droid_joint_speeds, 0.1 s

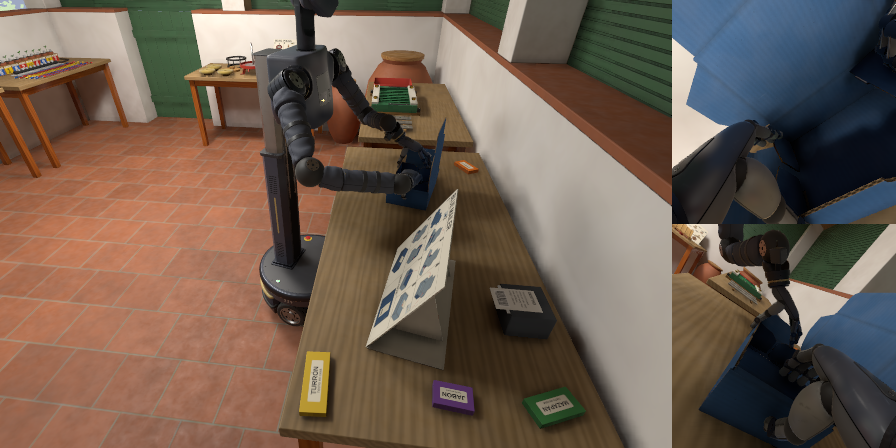R joints 40 43 -58 82 125 -53 -85, 506 -107 75, 4 49 -87, 7 87 49, 57, tips 15 11 124, 21 83 125, 4 83 125, -12 84 122, -28 87 109. L joints 23 31 -52 117 -1 -81 59, 495 113 74, 16 1 -99, -99 -3 -16, 96, tips 15 18 120, 21 -109 123, 4 -112 122, -12 -112 119, -28 -110 99. Torso joints 748. Base. Camera 666 -1380 780, -28 77 -57, 94 34 0

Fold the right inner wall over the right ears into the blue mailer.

[0.32, -0.07, -0.33, 0.05, -0.48, -0.01, 0.45, 0.41, 0.001, 0.039, 0.003, 0.005, -0.016, 0.000, 0.009, -0.005, -0.004, 0.000, -0.017, 0.000, 0.000, 0.000, 0.000, 0.00, 0.00, 0.00, 0.00, 0.00, 0.00, 0.00, 0.01, 0.005, 0.010, 0.005, 0.000, 0.000, 0.000, 0.000, 0.000, 0.000, 0.000, 0.000, 0.000, 0.000, 0.000, 0.000, 0.000, 0.000, 0.000, 0.00]
